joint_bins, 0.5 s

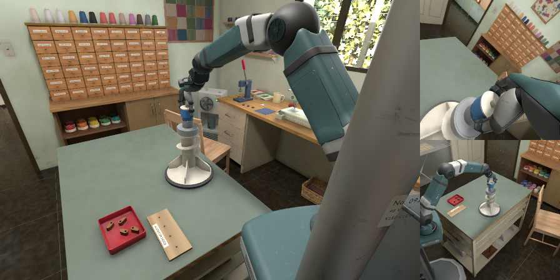R joints -23 34 79 30 0, 679 275 326, 0 0 -100, 92 38 0, 56, tips 15 9 124, 21 80 125, 4 80 125. Torso joints 693. Base. Camera -176 328 635, 87 -16 -46, -17 -99 2

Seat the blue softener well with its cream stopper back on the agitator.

128 127 128 129 128 172 128 128 128 128 131 128 128 132 128 128 128 128 128
